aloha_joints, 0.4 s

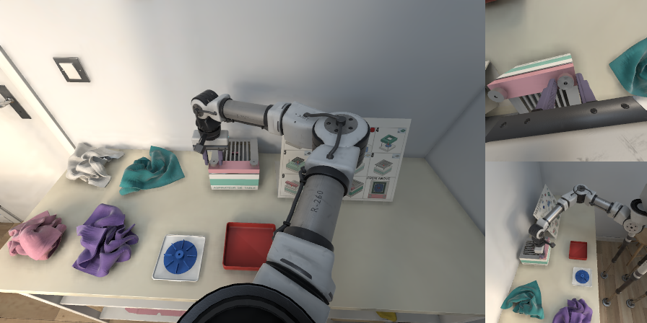R joints 32 99 -100 92 -81 80 56, 776 124 137, 0 1 -100, -3 100 1, 38. Torso joints 665. Base. Head 2 46. Camera 251 3 678, 70 3 -72, 4 -100 0
[0.566, 1.735, -1.743, 1.611, -1.408, 1.390, 0.984, 0.34, 0.665, 0.000, 0.000, 0.000, 0.037, 0.798]

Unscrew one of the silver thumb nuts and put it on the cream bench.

[0.554, 1.784, -1.796, 1.610, -1.357, 1.342, 1.969, 0.34, 0.665, 0.000, 0.000, 0.000, 0.036, 0.797]
